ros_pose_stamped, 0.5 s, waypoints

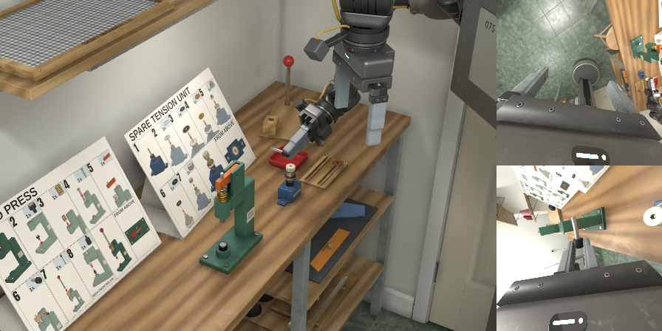R 461 -330 186, 81 37 -46, -34 -34 -88, 17. L 576 262 618, 0 0 -100, 0 -100 0, 110. Camera 1035 1192 1189, -25 -80 -54, -96 29 0
right_pose: {position: {x: 0.4613, y: -0.3301, z: 0.1861}, orientation: {x: -0.756, y: 0.398, z: -0.316, w: 0.412}}
right_gripper: {position: 0.0166}
left_pose: {position: {x: 0.5763, y: 0.2619, z: 0.6176}, orientation: {x: -1.000, y: 0.000, z: 0.000, w: 0.000}}
left_gripper: {position: 0.1100}

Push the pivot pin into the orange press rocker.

right_pose: {position: {x: 0.5630, y: -0.1938, z: 0.2192}, orientation: {x: -0.740, y: 0.407, z: -0.313, w: 0.435}}
right_gripper: {position: 0.0004}
left_pose: {position: {x: 0.5762, y: 0.2622, z: 0.6176}, orientation: {x: -1.000, y: -0.001, z: 0.000, w: 0.000}}
